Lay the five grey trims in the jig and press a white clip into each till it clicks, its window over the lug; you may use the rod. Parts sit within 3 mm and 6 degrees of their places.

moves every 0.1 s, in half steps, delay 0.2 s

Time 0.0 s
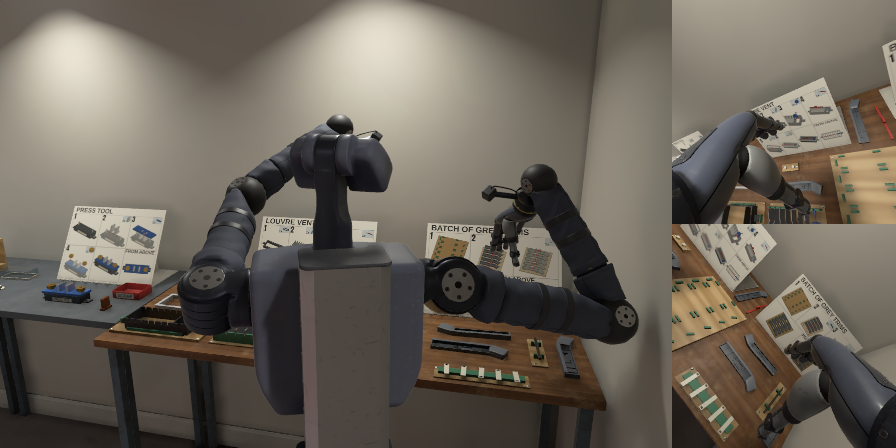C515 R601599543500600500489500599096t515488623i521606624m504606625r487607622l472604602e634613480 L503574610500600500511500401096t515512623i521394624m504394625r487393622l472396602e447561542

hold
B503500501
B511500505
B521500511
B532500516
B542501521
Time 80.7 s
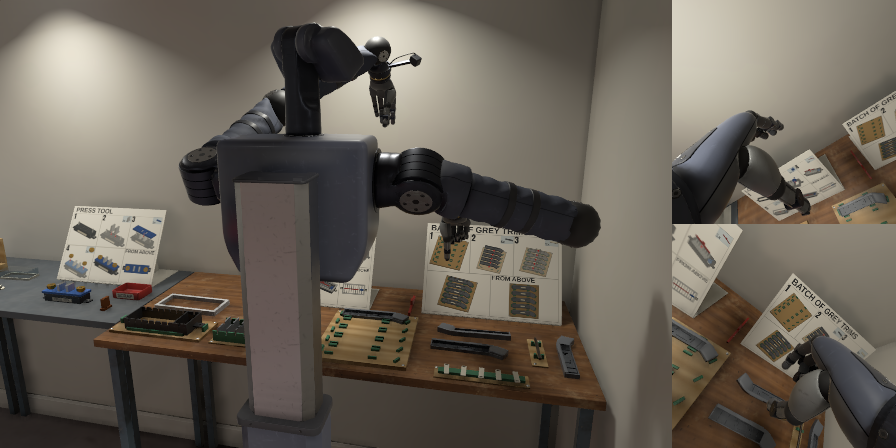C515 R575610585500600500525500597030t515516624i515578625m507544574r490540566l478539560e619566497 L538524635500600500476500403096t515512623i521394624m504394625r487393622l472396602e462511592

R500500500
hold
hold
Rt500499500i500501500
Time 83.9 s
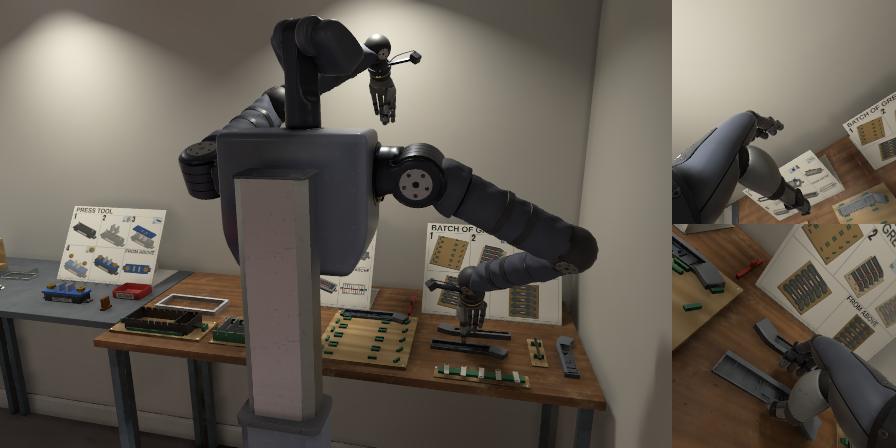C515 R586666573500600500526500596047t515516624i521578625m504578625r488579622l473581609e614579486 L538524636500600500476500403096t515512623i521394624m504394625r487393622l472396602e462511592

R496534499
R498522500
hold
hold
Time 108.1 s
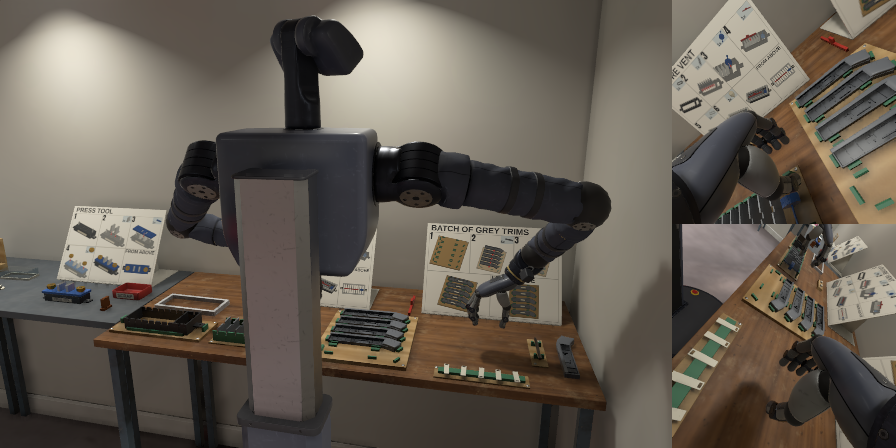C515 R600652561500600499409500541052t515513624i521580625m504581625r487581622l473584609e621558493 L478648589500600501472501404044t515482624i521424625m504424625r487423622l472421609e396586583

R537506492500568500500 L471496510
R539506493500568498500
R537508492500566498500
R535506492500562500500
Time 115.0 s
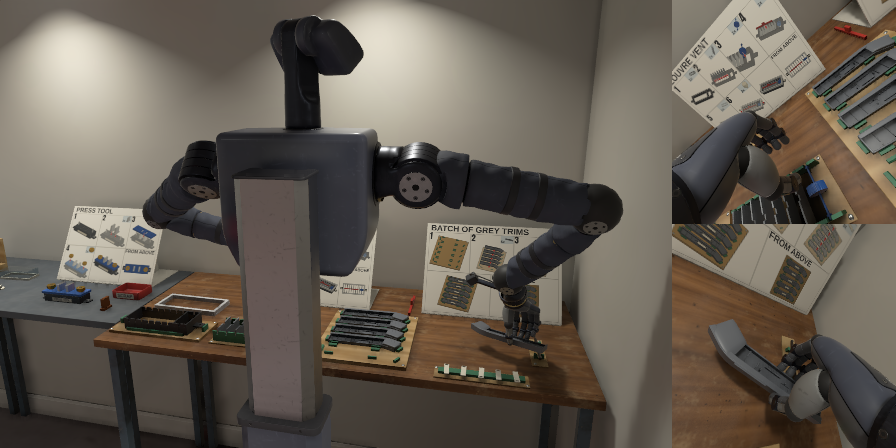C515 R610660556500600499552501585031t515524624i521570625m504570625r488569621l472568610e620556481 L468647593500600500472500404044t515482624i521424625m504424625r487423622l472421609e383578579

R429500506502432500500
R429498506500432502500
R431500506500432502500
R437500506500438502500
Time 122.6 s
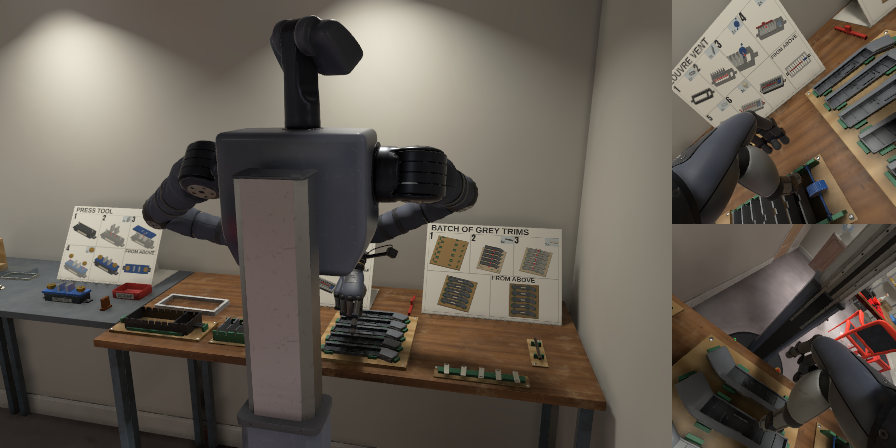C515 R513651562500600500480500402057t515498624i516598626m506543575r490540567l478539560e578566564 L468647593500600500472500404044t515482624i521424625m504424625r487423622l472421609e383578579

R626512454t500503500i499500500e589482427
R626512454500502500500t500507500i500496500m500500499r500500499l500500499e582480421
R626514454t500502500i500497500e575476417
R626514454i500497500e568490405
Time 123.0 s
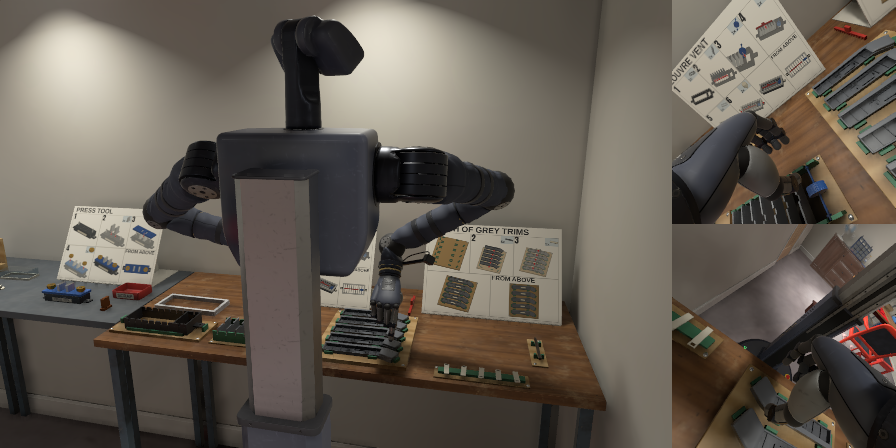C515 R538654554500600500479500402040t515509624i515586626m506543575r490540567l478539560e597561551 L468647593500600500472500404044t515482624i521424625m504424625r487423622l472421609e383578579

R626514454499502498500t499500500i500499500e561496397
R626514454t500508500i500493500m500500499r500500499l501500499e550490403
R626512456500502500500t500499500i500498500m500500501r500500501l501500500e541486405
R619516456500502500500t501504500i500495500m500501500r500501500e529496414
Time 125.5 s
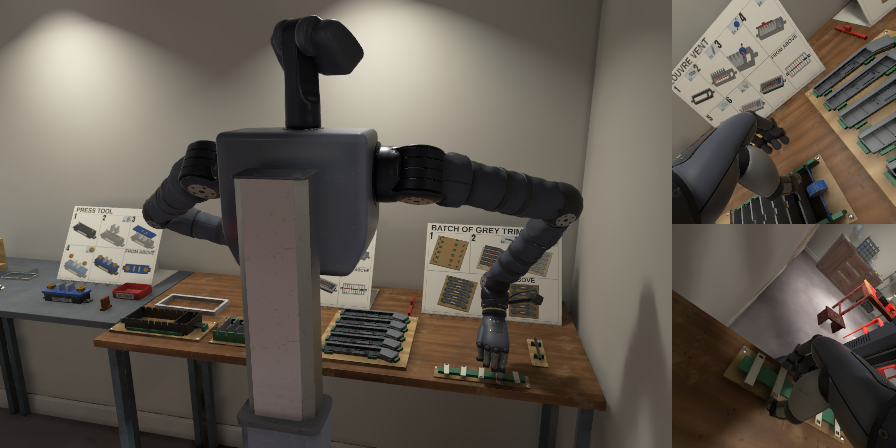C515 R598672532500600500475500403028t515517625i515577626m506543574r490540566l479539559e618562514 L468647593500600500472500404044t515482624i521424625m504424625r487423622l472421609e383578579

Rt500503500m500500497l500500498
Rr500501498
Rm500500498r500500498l500500498
Ri500497500
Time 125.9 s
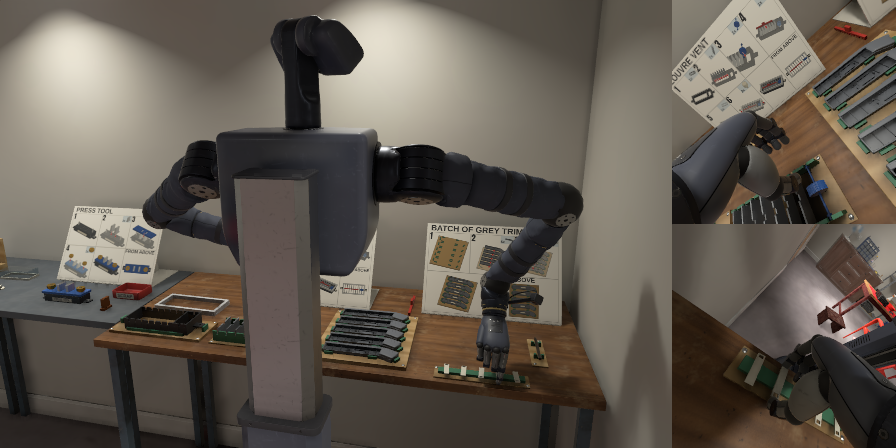C515 R598672532500600500475500403027t515517624i515576625m506543572r490541564l479539558e618562514 L468647593500600500472500404044t515482624i521424625m504424625r487423622l472421609e383578579

hold
hold
R498472501500502500500
R491448502500504500500
R466442513500518500500e510470486
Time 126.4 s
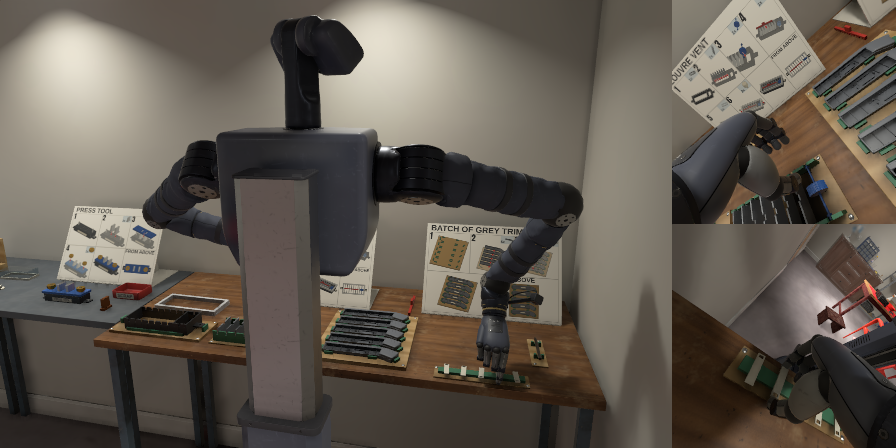C515 R598672532500600500475500403027t515517625i515576625m506543571r490540563l479539556e618562514 L468647593500600500472500404044t515482624i521424625m504424625r487423622l472421609e383578579

R435452524500534500500e504482501
R407470536500548500500e496500516
R389488542500558500500e492512525
R381498544500562502500e489518530
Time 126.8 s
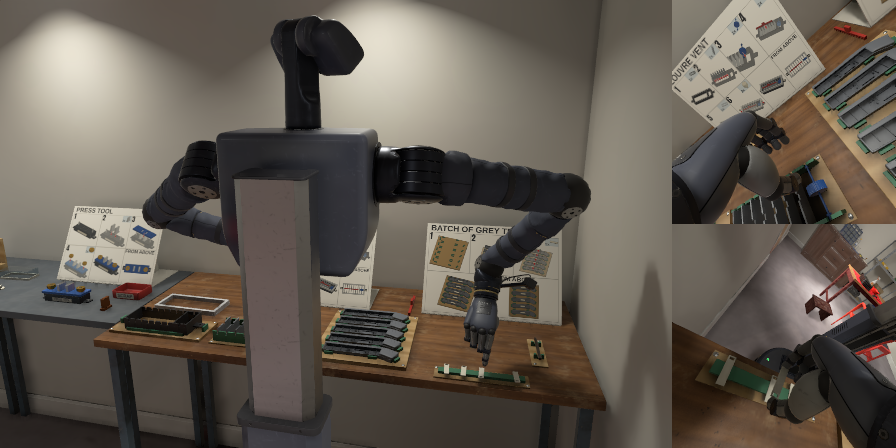C515 R588661536501600500459501409027t515517625i515576625m506543571r490540563l479539556e619557511 L468647593500600501472501404044t515482624i521424625m504424625r487423622l472421609e383578579

R381500542500562502500e487524530
R381500542500562502500e487522530
R379500543502564500500e484522531
R379500543502564500500e482522535
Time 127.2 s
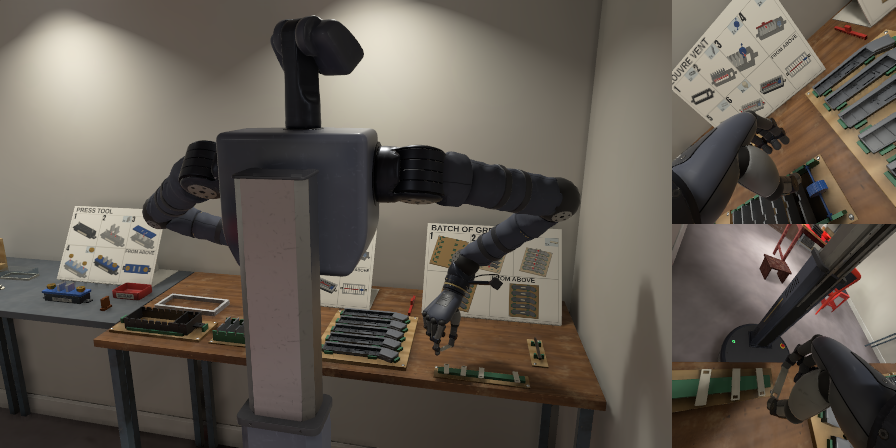C515 R560660546501600499420500440027t515517625i515576625m506543571r490540563l479539556e617561519 L468647593500600500472500404044t515482624i521424625m504424625r487423622l472421609e383578579

R381502544501562502500e478522542
R390502540502558500500
R399500538502552500500
R403504535501550502500e470540530
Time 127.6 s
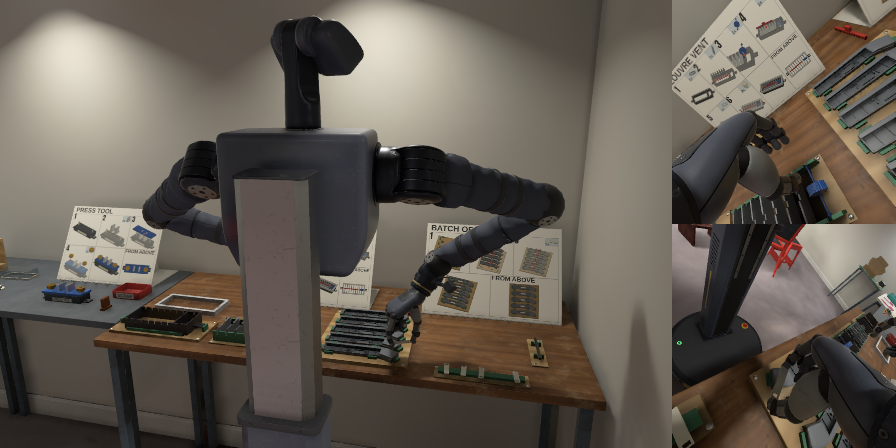C515 R538660554501600499403501477027t515517625i515576625m506543571r490540563l479539556e613565526 L468647593500600500472500404044t515482624i521424625m504424625r487423622l472421609e383578579

R404512533501550502500e466574506
R417522528502542500500e465582494
R448532519504528501500e468562495
R477532511504514501500e481536495
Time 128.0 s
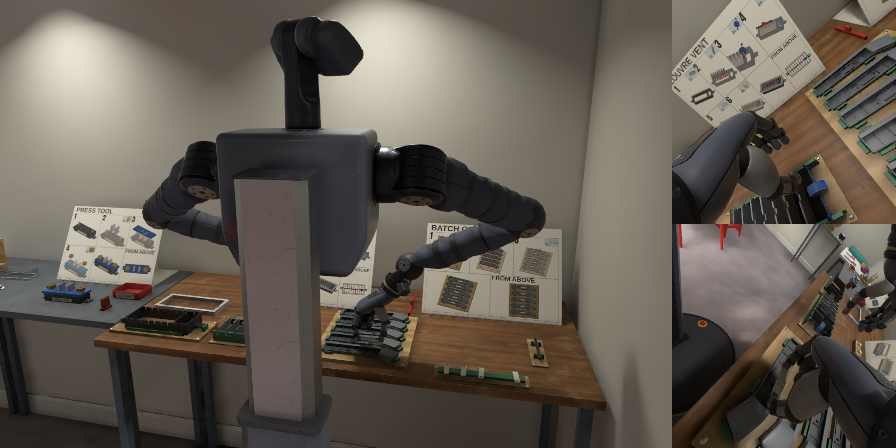C515 R516663561500600498401501516027t515517625i515576625m506543571r490540563l479539556e604578532 L468647593500600500472500404044t515482624i521424625m504424625r487423622l472421609e383578579

R493518504
hold
hold
hold
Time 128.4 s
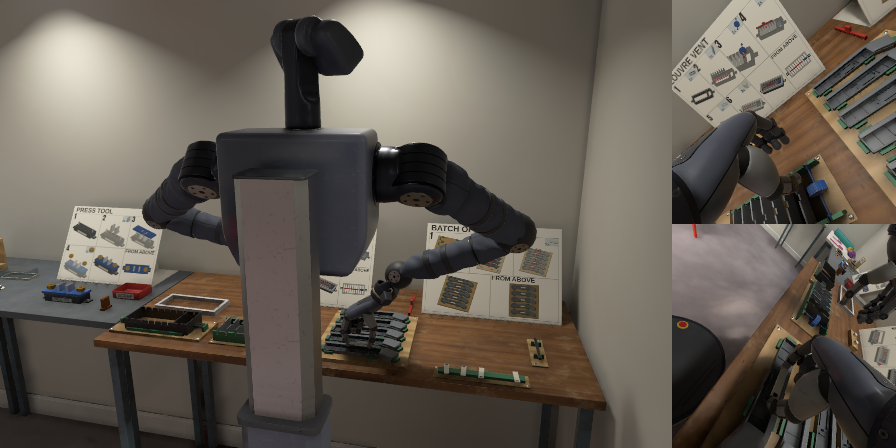C515 R513667563500600500402500522027t515517625i515576625m506543571r490540563l479539556e602583532 L468647593500600500472500404044t515482624i521424625m504424625r487423622l472421609e383578579

R500502500500504500500
R502506500500506500500
R502510500
R500512500500502500500
R500512500
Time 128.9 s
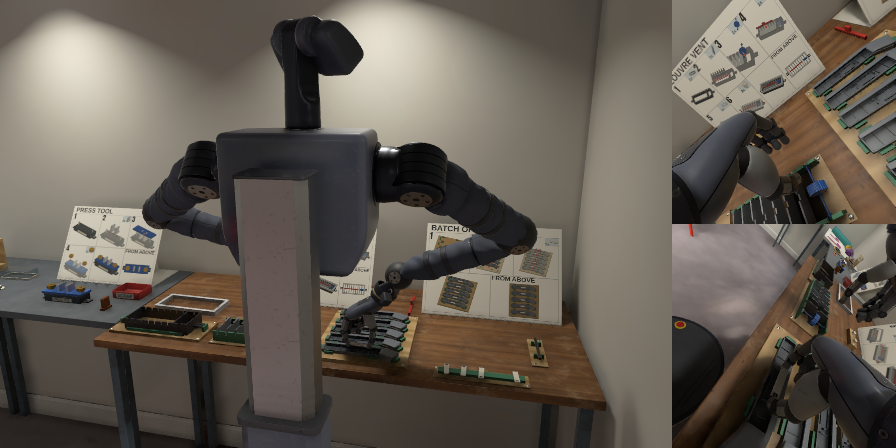C515 R513667563500600500403500524027t515517625i515576625m506543571r490540563l479539556e602584531 L468647593500600500472500404044t515482624i521424625m504424625r487423622l472421609e383578579

R500510500
hold
hold
hold
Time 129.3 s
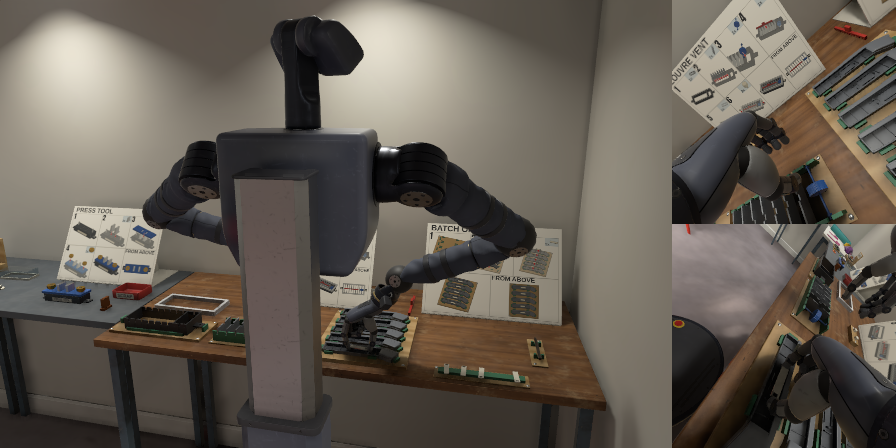C515 R513670563500600500403500525027t515517625i515576625m506543571r490540563l479539556e601585531 L468647593500600500472500404044t515482624i521424625m504424625r487423622l472421609e383578579

Rt500501500i500499500
Rt500499500i500499500
Rt500498500i500502500
Rt500497500i500503500
Rt500496500i500504500
Rt500496500i500504500m500500501r500500501l500500501
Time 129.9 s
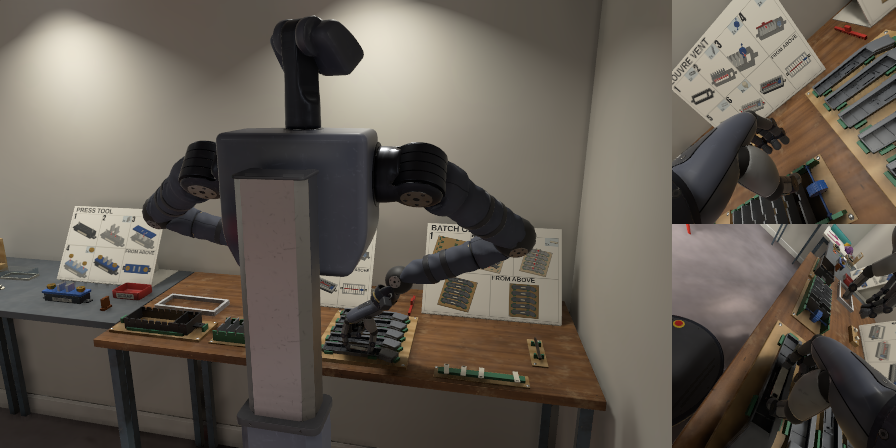C515 R513670563500600500403500525029t515516625i515577625m506543571r490540563l479539556e601585531 L468647593500600500472500404044t515482624i521424625m504424625r487423622l472421609e383578579

Rm500500502r500500502l500500502
Rm500500503
Rr500500502
Rl500500501
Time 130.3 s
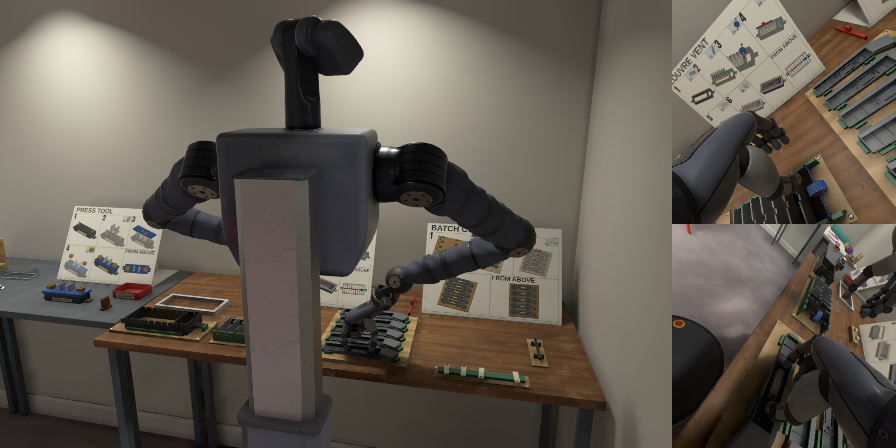C515 R513670563500600500403500525035t515512625i515581625m506543572r490540564l478539558e601585531 L468647593500600500472500404044t515482624i521424625m504424625r487423622l472421609e383578579

hold
Rm500500501
R502486499500502500500r500500501
R509458496500504500500
R536446488500516500500
R576460473500534500500
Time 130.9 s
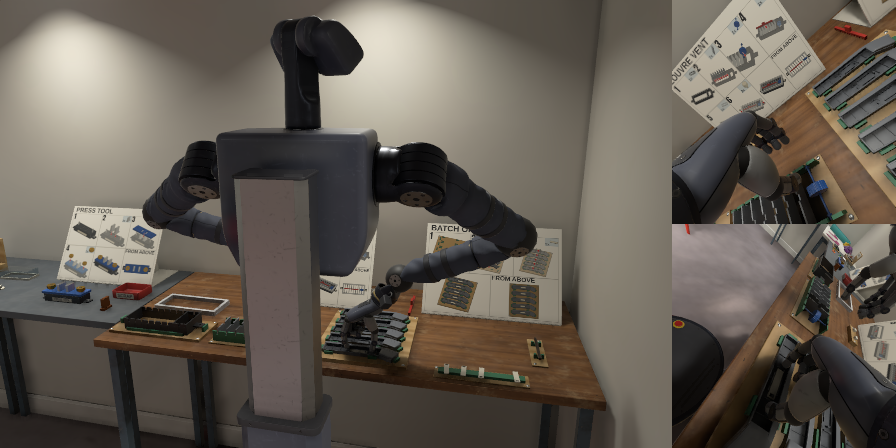C515 R513667563500600500403500526036t515512625i515581625m506543574r490540566l478539559e602584530 L468647593500600500472500404044t515482624i521424625m504424625r487423622l472421609e383578579

R608480460500550500500
R624494455500556500500
R628500454500558500500
R628500454500558500500
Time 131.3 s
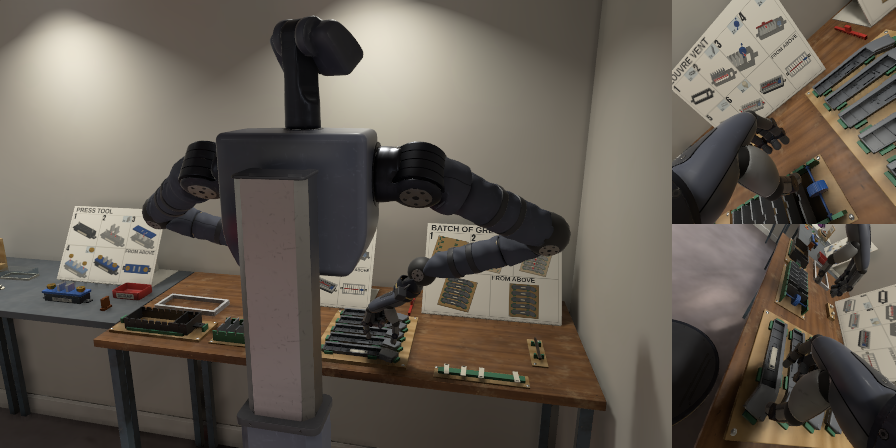C515 R534660556500600500417500556036t515511625i515581625m506543574r490540566l478539559e615576505 L468647593500600500472500404044t515482624i521424625m504424625r487423622l472421609e383578579

R626500456500556498500
R623502457500556498500
R617502458500554500500
R608500460500550500500
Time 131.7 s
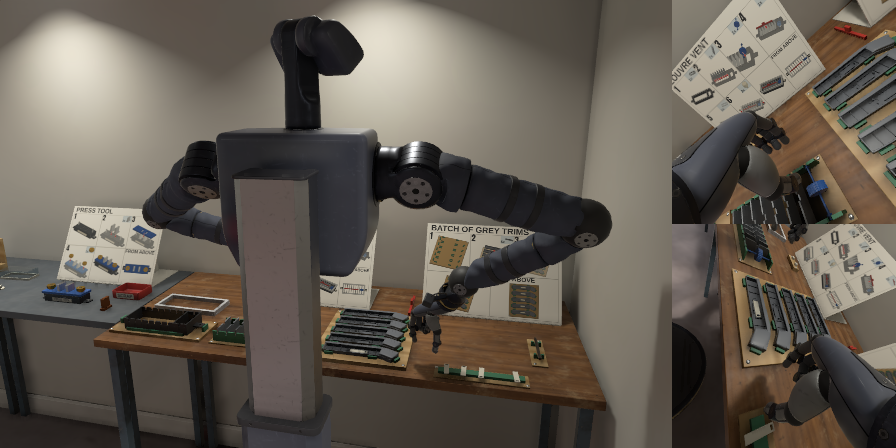C515 R561660546500600500447500585036t515511625i515581625m506543574r490540566l478539559e619562483 L468647593500600500472500404044t515482624i521424625m504424625r487423622l472421609e383578579

R599500464498546500500
R599502466500546500500
R603502465500548500500
R603504463500548500500
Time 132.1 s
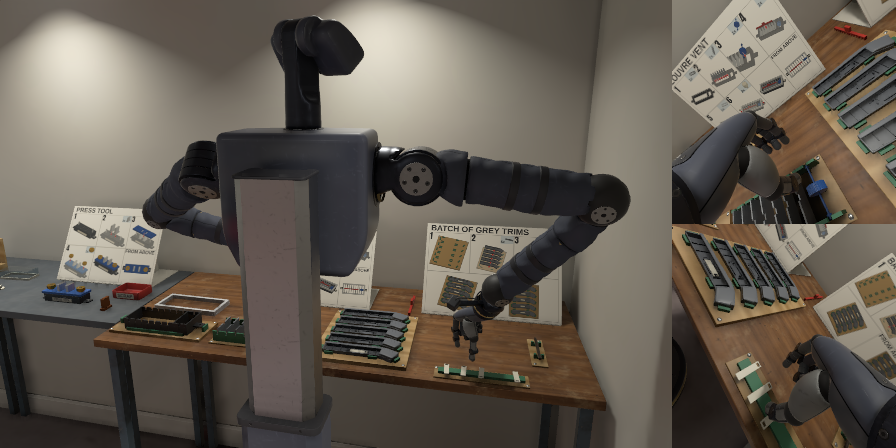C515 R584660538500600500480500598036t515511625i515581625m506543574r490540566l478539559e620549477 L468647593500600500472500404044t515482624i521424625m504424625r487423622l472421609e383578579

R604510461500550500500
R590520468500542500500
R558536479500526500500
R525536490500514500500
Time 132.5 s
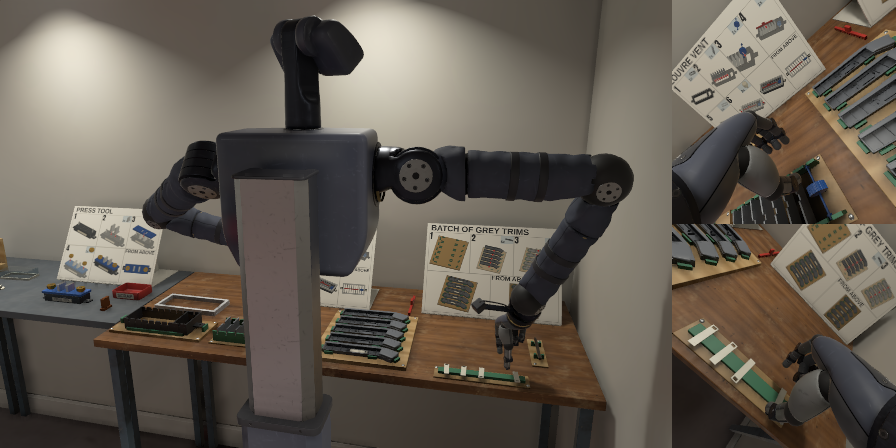C515 R605662531500600500513500599036t515511625i515581625m506543574r490540566l478539559e621543477 L468647593500600500472500404044t515482624i521424625m504424625r487423622l472421609e383578579

R507520496
hold
hold
hold
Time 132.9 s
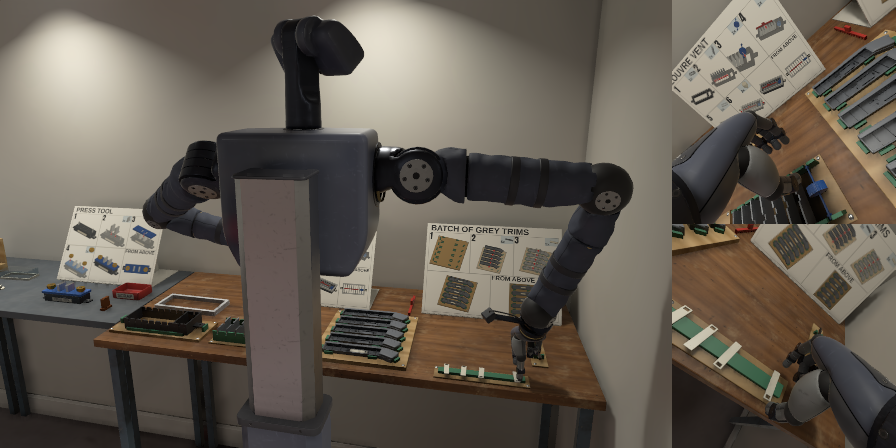C515 R609667530500600500520500598036t515511625i515581625m506543574r490540566l478539559e620547476 L468647593500600500472500404044t515482624i521424625m504424625r487423622l472421609e383578579

hold
R500512502
R500522502
R500524502
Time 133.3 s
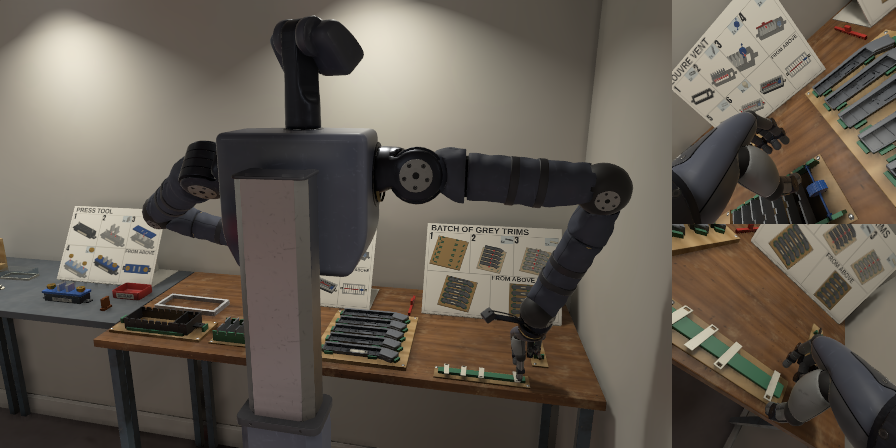C515 R608668530500600500519500598036t515511625i515581625m506543574r490540566l478539559e620548476 L468647593500600500472500404044t515482624i521424625m504424625r487423622l472421609e383578579

R500520500
R500514500
hold
hold
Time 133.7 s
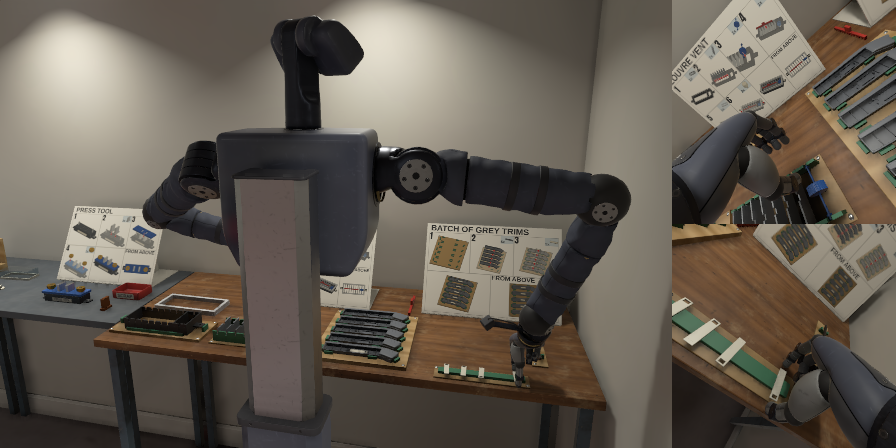C515 R609672530500600500519500598036t515511625i515581625m506543574r490540566l478539559e620552476 L468647593500600500472500404044t515482624i521424625m504424625r487423622l472421609e383578579

hold
Rt500504500i500495500
hold
Rt500505500i500495500
Rt500504500i500497500
Rt500502500m500500499r500500499
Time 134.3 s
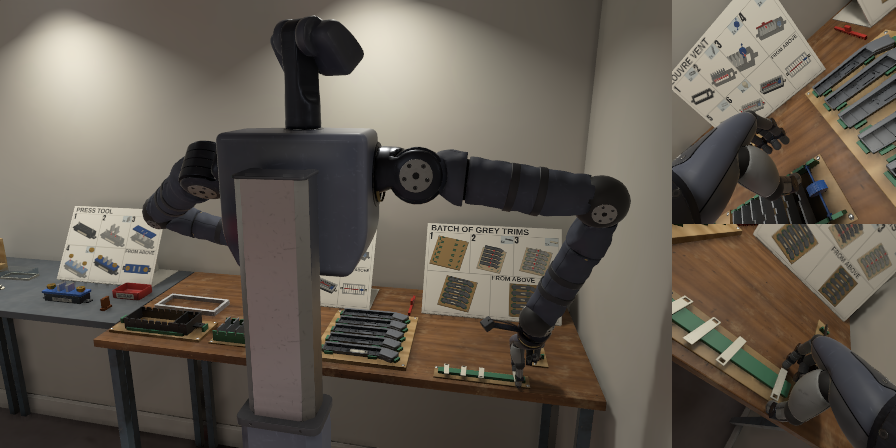C515 R608672530500600500519500598031t515514625i515578625m506543574r490540566l478539559e620553476 L468647593500600500472500404044t515482624i521424625m504424625r487423622l472421609e383578579

Ri500497500m500500498r500500498l501500499
Rt500502500i500496500m500500497r500500497l501500498
Rt500503499
Rt500504499m500500498
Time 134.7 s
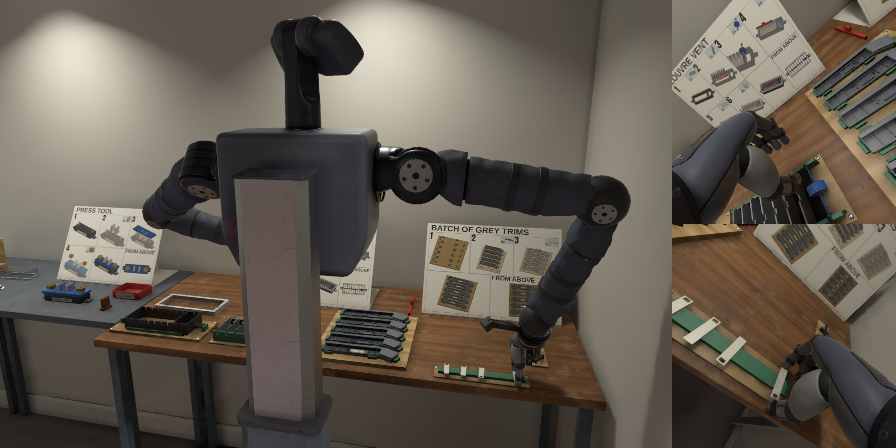C515 R608672530500600500519500598028t515516625i515576625m506543572r490540564l479539558e620553476 L468647593500600500472500404044t515482624i521424625m504424625r487423622l472421609e383578579

Rl500500499
Rr500501499
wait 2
R498472500
R491446504500496500500
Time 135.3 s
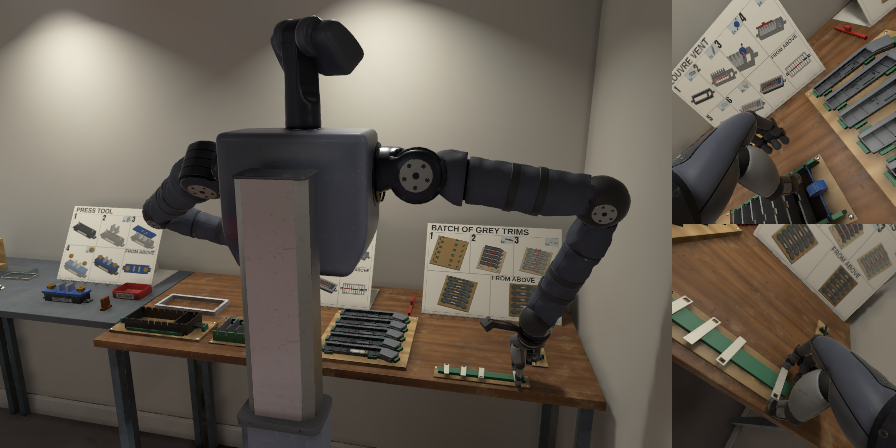C515 R608672530500600500519500598027t515517624i515575626m506543571r491541563l479539556e620553476 L468647593500600500472500404044t515482624i521424625m504424625r487423622l472421609e383578579

R467442517500484498500
R439452531500472500500
R418470542500460500500
R406488550500454500500
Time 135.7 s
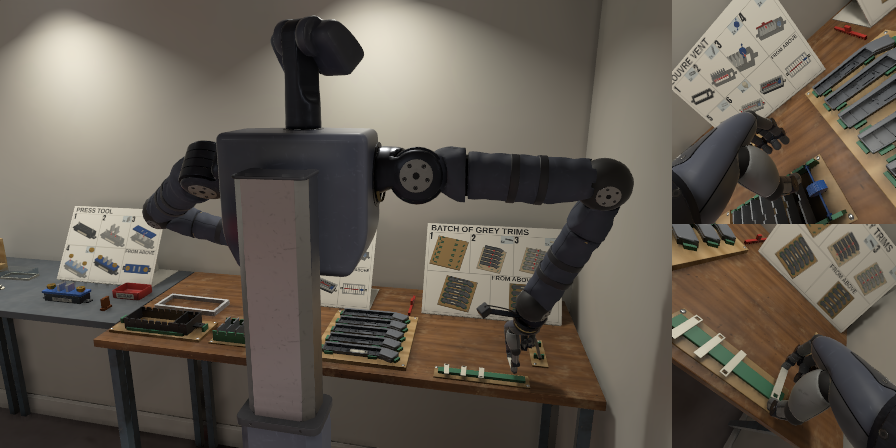C515 R604663532500600500512500599027t515517624i515575626m506543571r491541563l479539556e620545477 L468647593500600501472501404044t515482624i521424625m504424625r487423622l472421609e383578579

R404498549500456500500
R411500547500458500500
R415500546500458500500
R411498545500458502500
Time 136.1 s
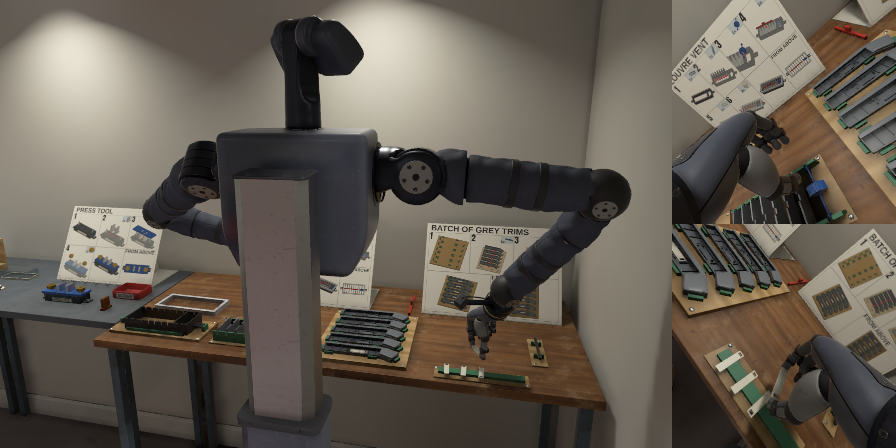C515 R584660542501600500481500598027t515517624i515575626m506543571r491541563l479539556e620550477 L468647593500600500472500404044t515482624i521424625m504424625r487423622l472421609e383578579

R408498548500456500500
R402500551500452500500e495556565
R392502555500448500500e492556585
R390500558500446500500
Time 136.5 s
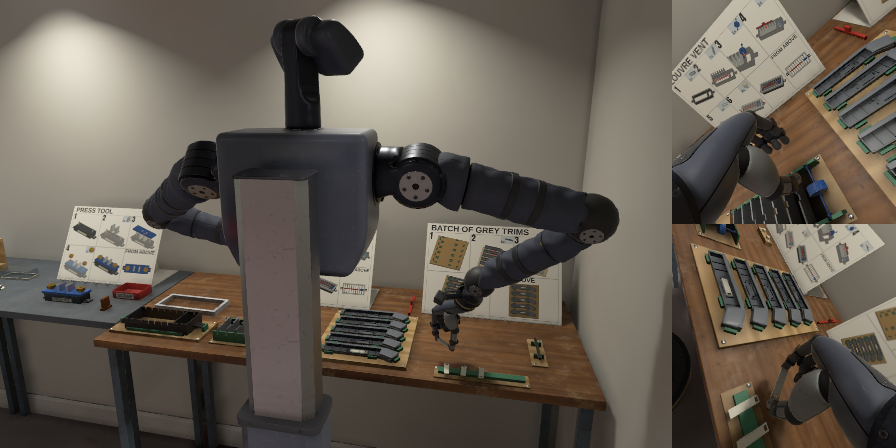C515 R565660552501600500451500587027t515517624i515575626m506543571r491541563l479539556e619562482 L468647593500600501472501404044t515482624i521424625m504424625r487423622l472421609e383578579

R388498558500446500500
R388498558500448500500
R388500556500448500500
R395504553500450500500
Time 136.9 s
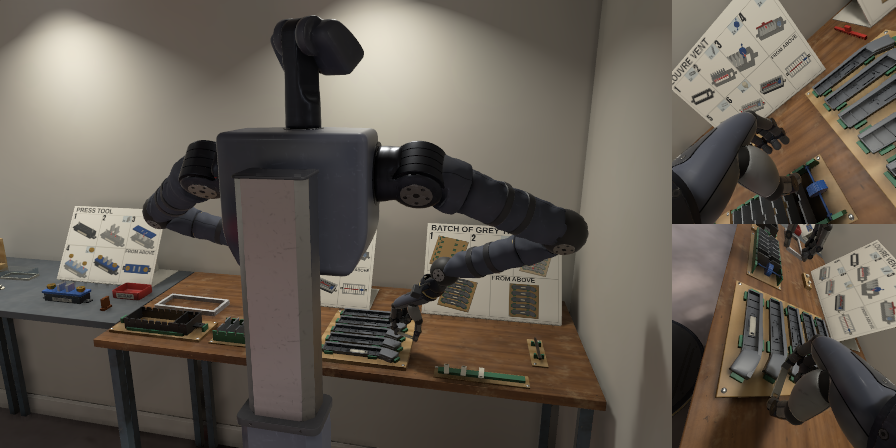C515 R541660564501600500421501562027t515517624i515575626m506543571r491541563l479539556e616574502 L468647593500600501472501404044t515482624i521424625m504424625r487423622l472421609e383578579

R404510549500454502500
R430522537500466502500
R460534521502480500500e461516550
R484528507502492500500
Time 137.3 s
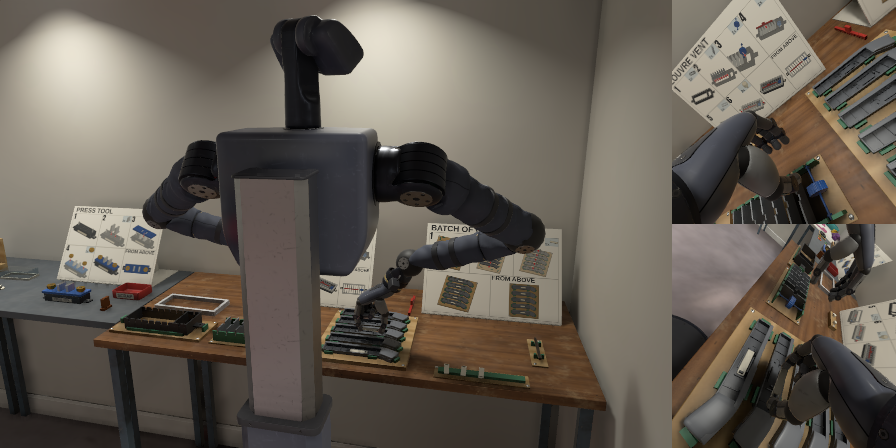C515 R519662575500600499405500530027t515517624i515575626m506543571r491541563l479539556e605581528 L468647593500600500472500404044t515482624i521424625m504424625r487423622l472421609e383578579

R496512501
hold
hold
R500502500
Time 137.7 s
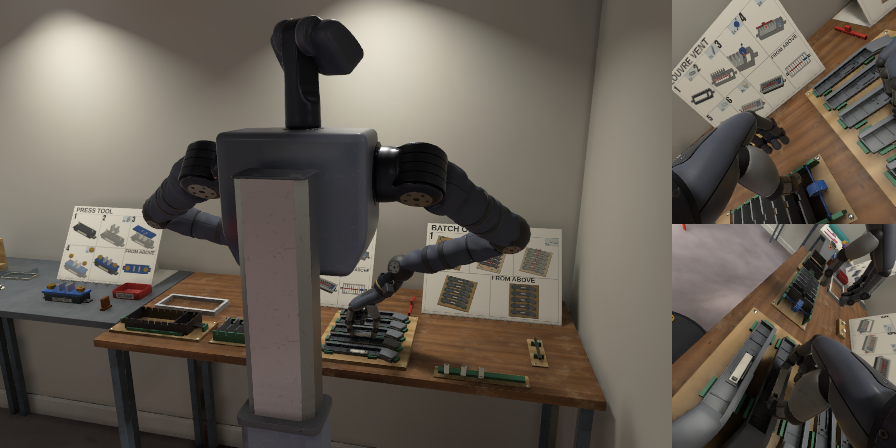C515 R516667577500600500403500525027t515517624i515575626m506543571r491541563l479539556e599584534 L468647593500600501472501404044t515482624i521424625m504424625r487423622l472421609e383578579

R502506500
R502510499
R500514498
R500512500
